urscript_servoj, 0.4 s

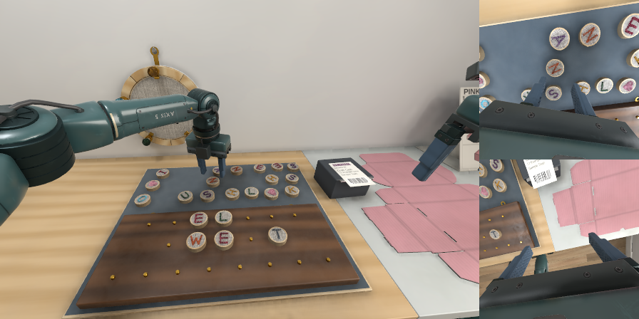R joints 140 79 -106 113 -73 111 -144, 353 -382 229, 13 -1 -99, -1 -100 1, 110. L joints 102 7 -105 55 -75 81 -154, 596 39 76, 9 -4 -100, -35 -94 0, 49. Torso joints 263. Base. Camera 119 -6 413, 85 -6 -53, -7 -100 0
servoj([2.4463, 1.3770, -1.8523, 1.9738, -1.2700, 1.9308, -2.5096]) # right
rq_move(0) # right
servoj([1.7809, 0.1255, -1.8301, 0.9648, -1.3088, 1.4142, -2.6892]) # left
rq_move(140) # left
set_torso([0.263])
set_base([0.000, 0.000, 0.0000])

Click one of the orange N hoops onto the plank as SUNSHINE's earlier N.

servoj([1.7486, 0.0705, -1.8390, 0.8234, -1.3228, 1.4032, -2.6745]) # left
